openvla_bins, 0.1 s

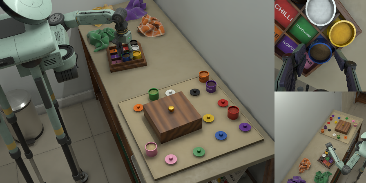R -65 -216 2111, 11 75 65, 81 31 -49, 64. Base. Camera 1290, -12 -75 -65

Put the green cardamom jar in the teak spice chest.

131 125 113 128 128 128 145 128 128 128
